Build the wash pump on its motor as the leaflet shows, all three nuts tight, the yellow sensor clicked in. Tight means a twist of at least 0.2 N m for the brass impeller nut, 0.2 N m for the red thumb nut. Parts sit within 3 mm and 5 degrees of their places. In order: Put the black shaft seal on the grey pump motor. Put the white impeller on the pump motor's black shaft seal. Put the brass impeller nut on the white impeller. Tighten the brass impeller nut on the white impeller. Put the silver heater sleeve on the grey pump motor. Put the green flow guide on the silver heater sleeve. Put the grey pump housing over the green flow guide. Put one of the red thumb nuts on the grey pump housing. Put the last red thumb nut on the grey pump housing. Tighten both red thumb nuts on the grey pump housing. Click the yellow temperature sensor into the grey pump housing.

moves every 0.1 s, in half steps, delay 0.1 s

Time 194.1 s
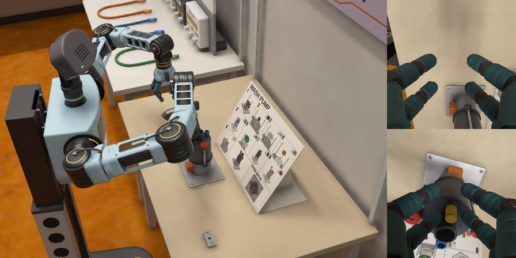C539 R484772584500600496446503584022t519481631i519519631m481520631r481480631e478719509 L463770644500600500595500531032t519524631i519476631m481475631r481525631e403729689

R497492499
R497476499
R499458496500494500500t500488500i500512500m500512500r500489500
R501444489502482499500t500487500i500513500m500513500r500487500
R505442477502470499500
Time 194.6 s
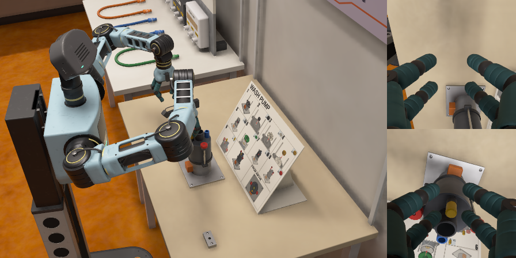C539 R484769584500600496445503584028t519478631i519522631m481522632r481478632e477718509 L463770644500600500595500531032t519524631i519476631m481475631r481525631e403729689

R510450461502462499500m500506499
R515464446500458500500
R517476439500456500500t500499500
R520484434501454502500i500501500
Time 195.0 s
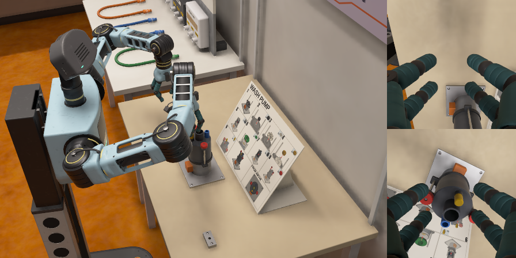C539 R485760579501600498430502571048t519468631i519532631m481533631r481467632e477715504 L463770644500600500595500531032t519524631i519476631m481475631r481525631e403729689

R521488433503454501500
R521492431503454501500
R521494431500456500500
R521494431500456500500
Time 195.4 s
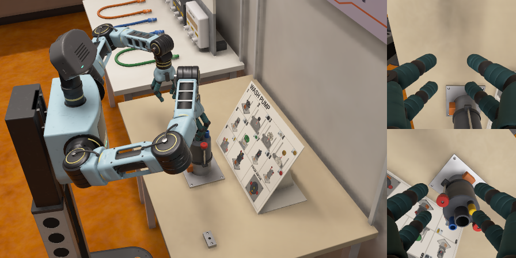C539 R489757567501600500413501549050t519467631i519533631m481533631r481467632e476716493 L463770644500600500595500531032t519524631i519476631m481475631r481525631e403729689

R521492433500456500500
R519492438501458502500
R515492446501462502500
R510494463500474500500
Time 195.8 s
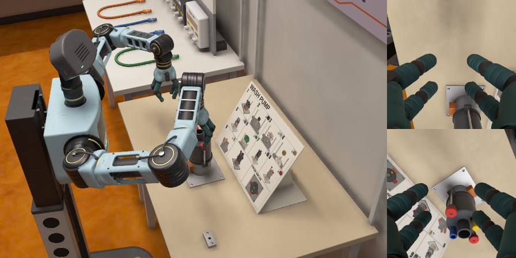C539 R493756556501600501403501525050t519467631i519533631m481533631r481467632e474718483 L463770644500600500595500531032t519524631i519476631m481475631r481525631e403729689

R505496479498486501500
hold
hold
R497502499500500500500
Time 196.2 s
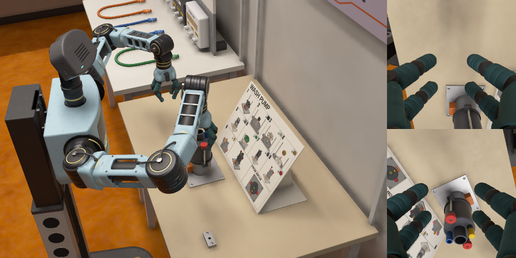C539 R495755551500600500401500513050t519467631i519533631m481533631r481467632e473719480 L463770644500600500595500531032t519524631i519476631m481475631r481525631e403729689

hold
hold
hold
hold
